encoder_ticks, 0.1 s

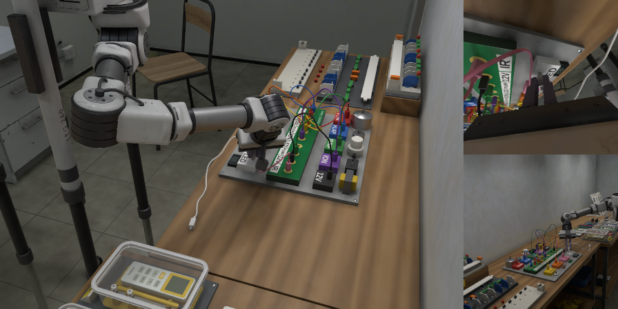R joints 74 90 -103 121 -61 71 100, 571 13 57, -28 50 -82, -88 -48 1, 11. Torso joints 642. Base. Camera 799 -908 677, -25 80 -55, 95 30 0
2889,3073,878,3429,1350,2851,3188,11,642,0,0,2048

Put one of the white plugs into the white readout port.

2886,3067,865,3424,1339,2844,3185,0,641,0,0,2048
